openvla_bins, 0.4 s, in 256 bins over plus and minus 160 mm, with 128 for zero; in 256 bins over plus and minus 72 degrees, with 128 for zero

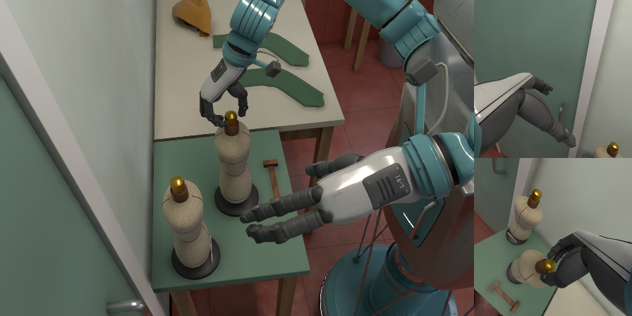R -14 -90 903, 26 55 79, -94 35 7, 31, tips 15 24 124, 24 70 125, 6 70 125. L 56 41 487, -61 13 78, 66 -45 60, 96, tips 15 12 123, 21 -106 124, 4 -106 125. Base. Camera 967, -4 -62 -78

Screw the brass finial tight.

128 128 128 128 130 131 50 128 132 128 128 120 128 128 123 128 128 128 128 128 128 128 255 128 128 128 128 128 128 128 128 128 128 128 128
